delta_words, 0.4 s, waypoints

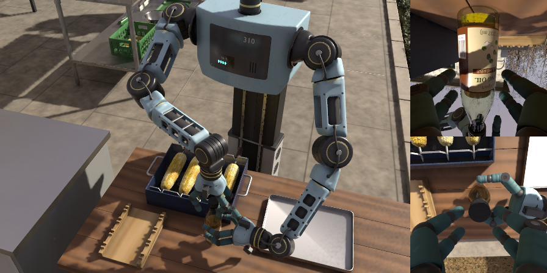R 11 878 747, 0 100 1, 94 0 -33, 41, tips 18 -28 131, 19 29 131, -19 30 131, -19 -30 131. L 20 972 762, -87 12 48, -48 0 -88, 66, tips 19 41 131, 19 -41 131, -19 -41 131, -19 41 131. Base. Camera 1068, 0 64 77, 100 1 0

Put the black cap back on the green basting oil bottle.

R up 6 near 1 tipaway 0 open 19t500490501i500509501m500509501r500491500 L right 15 up 1 near 8 tipaway 0 open 23t500512500i500488500m500488500r500512500 B500500500
